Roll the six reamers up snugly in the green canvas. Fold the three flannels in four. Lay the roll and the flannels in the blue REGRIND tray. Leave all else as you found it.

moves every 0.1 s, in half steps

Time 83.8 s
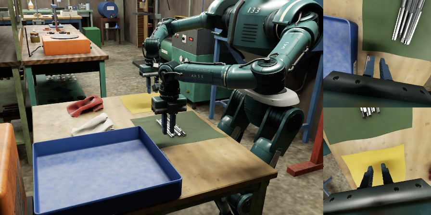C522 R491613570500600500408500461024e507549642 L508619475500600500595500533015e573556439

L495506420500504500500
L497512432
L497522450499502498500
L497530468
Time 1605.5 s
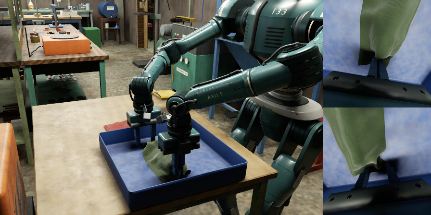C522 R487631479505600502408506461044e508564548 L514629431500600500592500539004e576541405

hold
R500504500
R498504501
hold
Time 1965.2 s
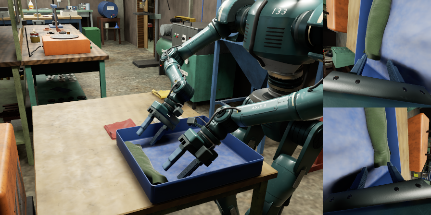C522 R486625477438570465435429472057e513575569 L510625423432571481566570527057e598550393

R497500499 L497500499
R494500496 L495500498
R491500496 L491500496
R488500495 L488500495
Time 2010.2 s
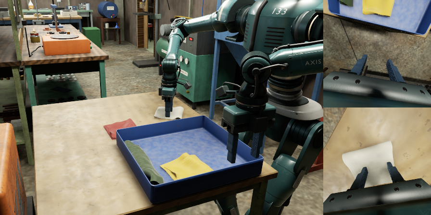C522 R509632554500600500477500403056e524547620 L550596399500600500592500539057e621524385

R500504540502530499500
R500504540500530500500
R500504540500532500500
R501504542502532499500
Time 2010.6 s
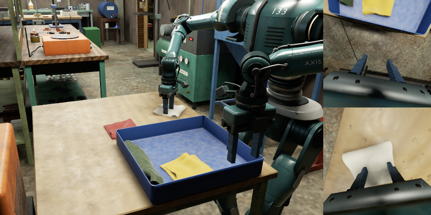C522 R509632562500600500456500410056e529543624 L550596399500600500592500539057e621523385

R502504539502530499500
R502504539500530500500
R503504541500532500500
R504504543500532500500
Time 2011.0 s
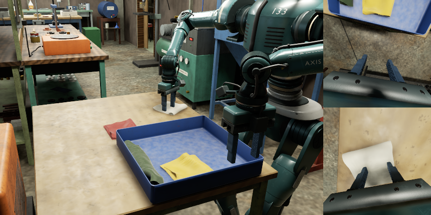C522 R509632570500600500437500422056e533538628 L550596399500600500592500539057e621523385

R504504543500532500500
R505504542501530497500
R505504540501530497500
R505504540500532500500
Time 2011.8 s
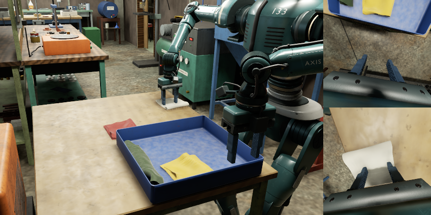C522 R511632587500600499410500456056e541528634 L550596399500600500592500539057e621523385

R511504544502522499500
R513504543502516499500
R512504541502510499500
R511504535500508500500
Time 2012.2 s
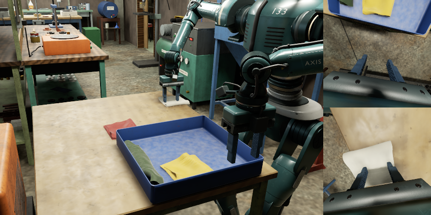C522 R513632595500600500406500466056e545524635 L550596399500600500592500539057e621523385

R507504523
R505504515
hold
hold
hold
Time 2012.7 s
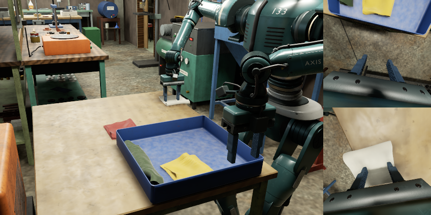C522 R514632597500600499406500467056e547522636 L550596399500600500592500539057e621523385

R500500500500500500490
R498496501499500503500
R495486498497498508500
R493474495495496516500
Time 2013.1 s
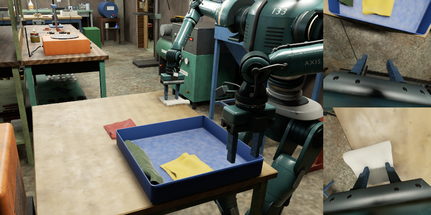C522 R514631597497600499406497466046e548521636 L550596399500600500592500539057e621524385

R489466492491494522500
R487468493488490526500
R488476495486488530500
R488482495484486530500
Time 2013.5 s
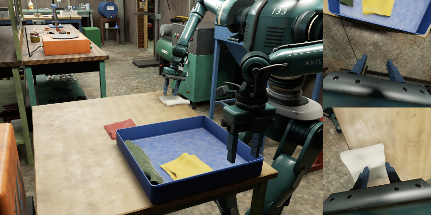C522 R511624596479597490411477461046e555514637 L550596399500600500592500539057e621523385

R488486495483486529500
R488488495483486529500
R488488495483486529500
R488488495484484530500
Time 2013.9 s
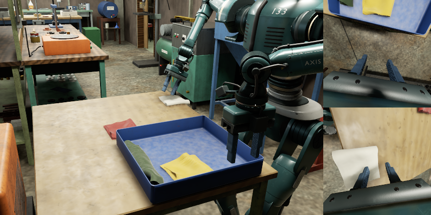C522 R509621594461589475423454457046e563513639 L550596399500600500592500539057e621523385

R489488496484484530500
R489488496483486529500
R495490498483488529500
R500492500481490530500e564546502
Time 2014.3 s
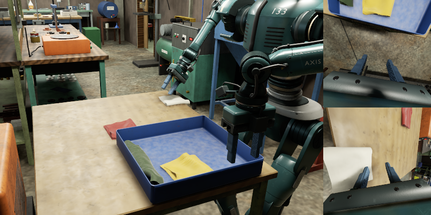C522 R507619593445572458442431457046e577521641 L550596399500600500592500539057e621523385

R509494504481494530500e557540498
R515496508480498528500
R517498507481500525500
R516500501483498520500e507516501
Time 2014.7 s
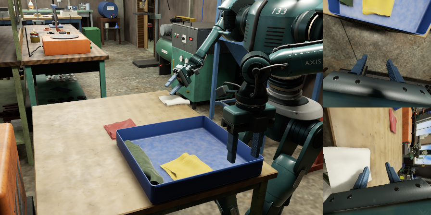C522 R510618595434555449456417466046e589529641 L550596399500600500592500539057e621523385

R516498501484498517500e443482506
R513496507488498515500e378454507
R507498510491502513500e336458495
R508504507491504513500e356490485
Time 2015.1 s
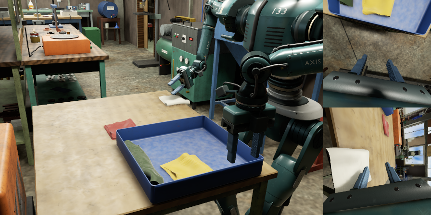C522 R512617596429542443466409474046e567522641 L550596399500600500592500539057e621523385

R509508504491504513500e405516485
R514504506489504514500
R525500510488504517500
R538504514488508517500
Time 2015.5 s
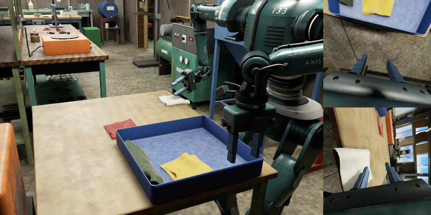C522 R516619598424530443476405482046e548528637 L550596399500600500592500539057e621523385

R549508518491514513500
R553510520494518510500
R555512521496518509500e478574478
R553518520495518507500e495576482
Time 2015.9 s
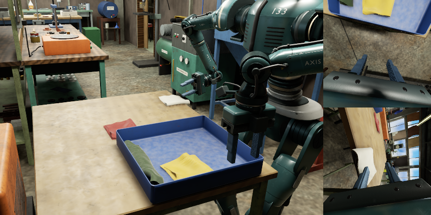C522 R528621603415520452483402489046e538543631 L550596399500600500592500539057e621523385

R549526518495518507500e507578483
R538532514496516506500e517572485
R530536510498512505500e523560488
R520532508497508504500e522544491
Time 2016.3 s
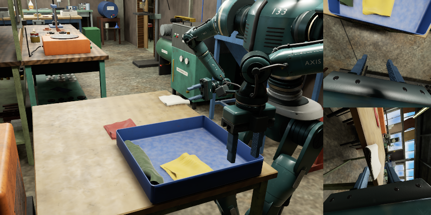C522 R536628606410515460486401493046e541558628 L550596399500600500592500539057e621524385

R511520504499506503500e516524496
R504510503e509508500
hold
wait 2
R499500498499500498500
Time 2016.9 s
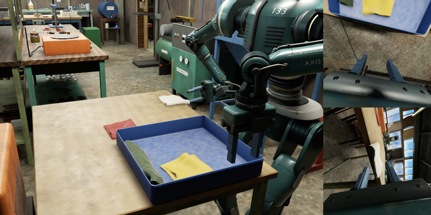C522 R537630606409515462487401494046e544561627 L550596399500600500592500539057e621523385

R499502498
R494506496501500497500e505494506
R490508494e506490508
R486506494501498497500
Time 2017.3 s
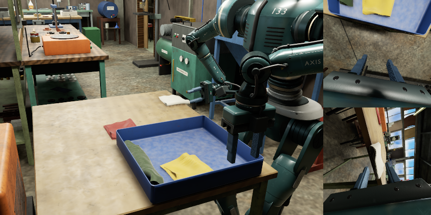C522 R536631605409516462485401494046e544560628 L550596399500600500592500539057e621523385

R482506491
R477504489
R475502490e500490504
R478500491e500492504
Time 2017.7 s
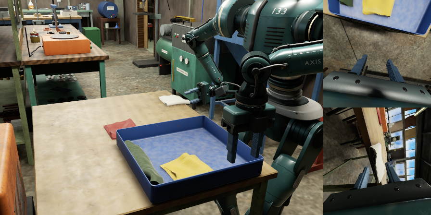C522 R532632604409517461485401494046e544558629 L550596399500600500592500539057e621523385

R483500493498500501500e499496503
R490502494
hold
R498500501
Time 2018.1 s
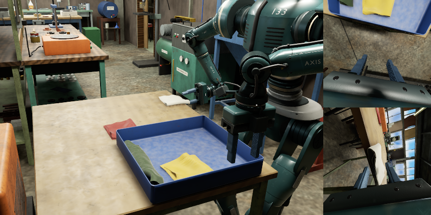C522 R529632602409516461485401494046e543558629 L550596399500600500592500539057e621524385

hold
hold
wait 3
R499500498
R496500497
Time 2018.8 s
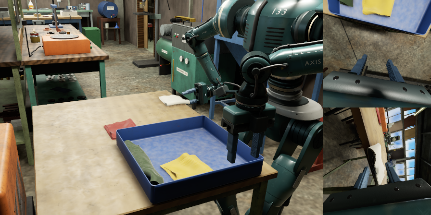C522 R528632602409516461485401494046e543558629 L550596399500600500592500539057e621524385

R494500496501500502500
R492500497
R492500497
R492500497
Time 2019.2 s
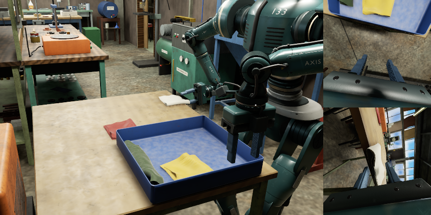C522 R527632601409515461486401494046e543557629 L550596399500600500592500539057e621524385

R495500498
R497500499
hold
hold
R498500501500502500497
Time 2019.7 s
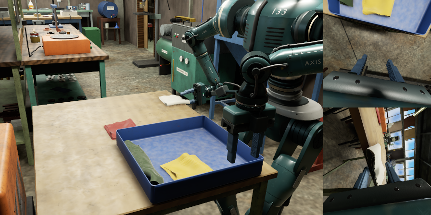C522 R526632601409515461486401494045e543557629 L550596399500600500592500539057e621524385

hold
R500500500500500500497
hold
R500500500500500500497
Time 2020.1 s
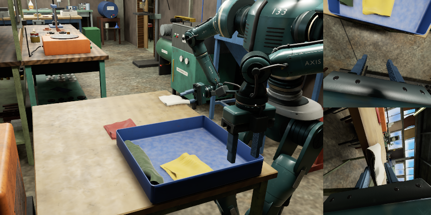C522 R526632601409515462486401494037e543557629 L550596399500600500592500539057e621524385

hold
R500500500500500500497
hold
R500500500500500500497
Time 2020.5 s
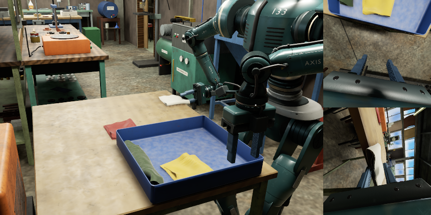C522 R526632601409515462486401494034e543557629 L550596399500600500592500539057e621524385

hold
R500500500500500500497
hold
R500500500500500500497
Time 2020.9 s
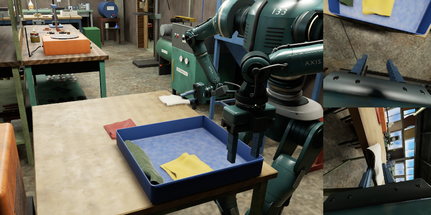C522 R526632601409515462486401494025e543557629 L550596399500600500592500539057e621524385

hold
R500500500500500500497
hold
R500500500500500500497
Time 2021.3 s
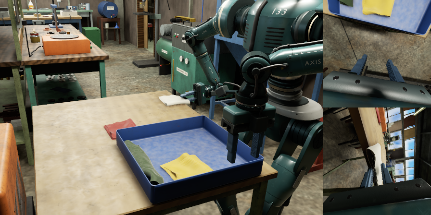C522 R526632601409515462486401494019e543557629 L550596399500600500592500539057e621524385

hold
R500500500500500500497
hold
R500500500500500500497
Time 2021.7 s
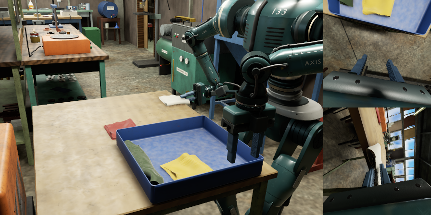C522 R526632601409515462486401494013e543557629 L550596399500600500592500539057e621524385

hold
R500500500500500500497
hold
R500500500500500500497
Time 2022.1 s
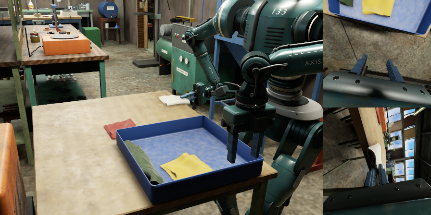C522 R526632601409515462486401494006e543557629 L550596399500600500592500539057e621524385

hold
R500500500500500500497
hold
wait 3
R500498500500500500507
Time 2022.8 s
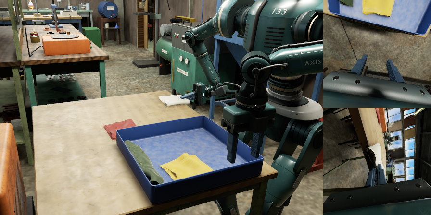C522 R526632601409515462486401494004e543557629 L550596399500600500592500539057e621524385

hold
hold
hold
R500498500
hold
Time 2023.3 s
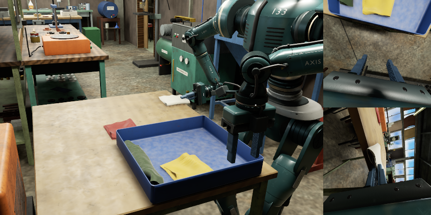C522 R526632601409515462486401494005e543557629 L550596399500600500592500539057e621524385

hold
hold
R500498500
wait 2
R499498498
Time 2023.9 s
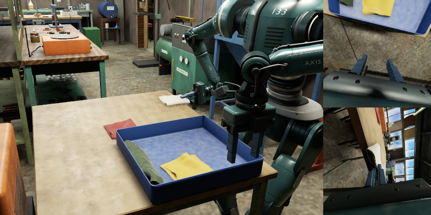C522 R526631601409515462486401494005e543556629 L550596399500600500592500539057e621524385

hold
hold
R500498500
hold
hold
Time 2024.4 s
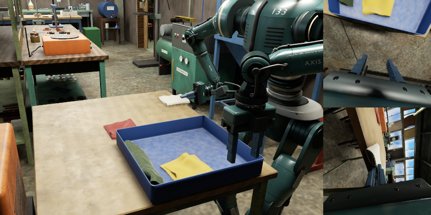C522 R526631601409515462486401494005e543556629 L550596399500600500592500539057e621524385

hold
R500498500
hold
R500498500503500501500
hold
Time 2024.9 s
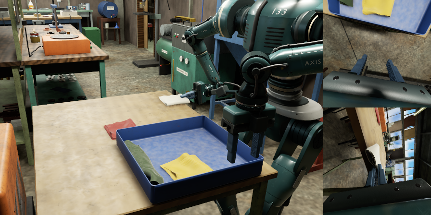C522 R526630601409516462486401493005e543556629 L550596399500600500592500539057e621524385

R498500501500500500500
hold
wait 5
R500498500500500500504
hold
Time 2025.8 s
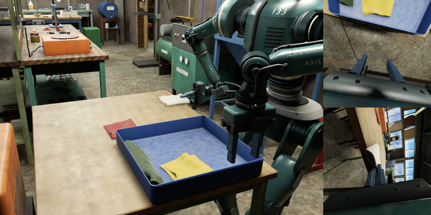C522 R526630601409516462486401493005e543555630 L550596399500600500592500539057e621524385

hold
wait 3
R500496500
R499486498
R497476499
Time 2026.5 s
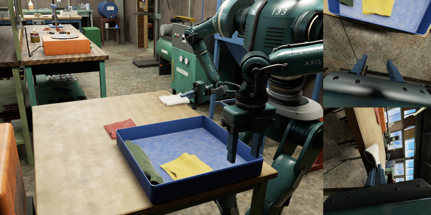C522 R526629601409516462486401493004e542554630 L550596399500600500592500539057e621524385

R494466496
R488458495499498498500
R476450492499496498500
R464444487501494497500
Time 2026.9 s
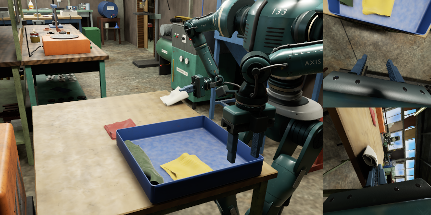C522 R523620600410517461485401493004e542544632 L550596399500600500592500539057e621524385

R454440480501492497500
R446438478502490495500
R443444475502488495500
R438454471504488494500
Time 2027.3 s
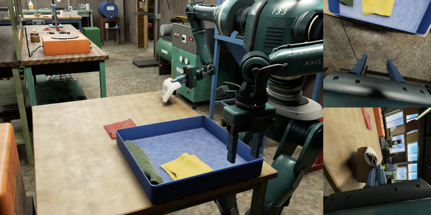C522 R512608595413520455482402491004e543525635 L550596399500600500592500539057e621524385

R434468466504490494500
R429476462504490494500
R426482459505488493500
R425486457504488491500
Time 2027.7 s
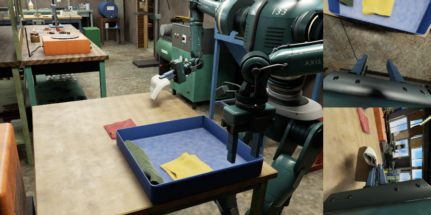C522 R497602587418526449478403486004e546516634 L550596399500600500592500539057e621524385

R427486456504488491500
R427486456505490493500
R436486452505490493500
R446486442505490493500
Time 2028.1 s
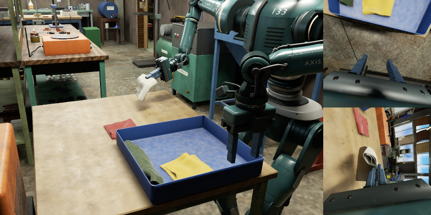C522 R482599577424532443474405481004e546515634 L550596399500600500592500539057e621524385

R459486431507492492500
R475488423507494492500
R483488417507496492500
R484488414505496493500
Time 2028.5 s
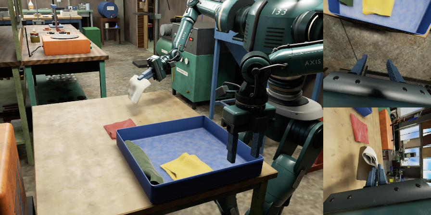C522 R475596561429540442470408474004e544520634 L550596399500600500592500539057e621524385

R486488415505496493500
R487490421507496492500
R488490423507496492500
R490490422505496493500
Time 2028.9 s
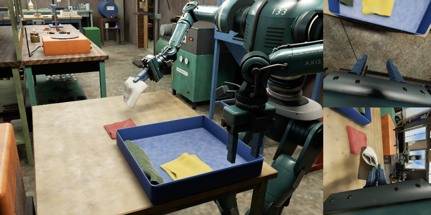C522 R473594543433546441466411470004e538530632 L550596399500600500592500539057e621524385

R495490420505498493500
R503490418505500493500
R514492417507504492500
R525492416506506495500
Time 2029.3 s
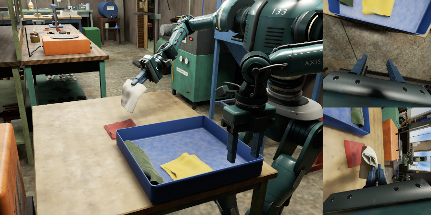C522 R473591528435550443462413467004e531545626 L550596399500600500592500539057e621524385

R532492417506508495500
R530492418504510496500
R530492418504512496500
R530492418504512494500
